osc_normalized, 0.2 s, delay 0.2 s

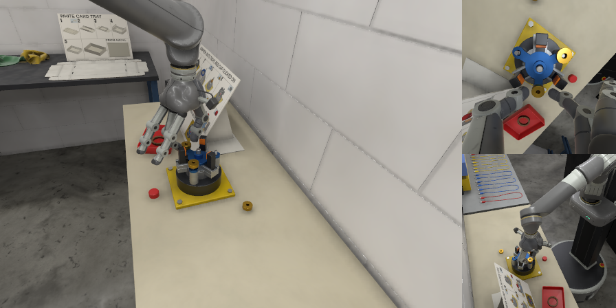R 631 122 136, -2 -1 -100, -98 -19 2, 36, tips 0 -31 176, 30 120 161, 0 28 178, -30 120 160. Camera 337 -386 523, 54 59 -60, 77 -64 7

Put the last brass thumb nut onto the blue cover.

[0.038, -0.131, 0.096, 0.000, 0.000, 0.000, 0.52, 0.000, 0.000, 0.000, 0.000, 0.000, 0.000, 0.000, 0.000, 0.000, 0.000, 0.006, -0.001]
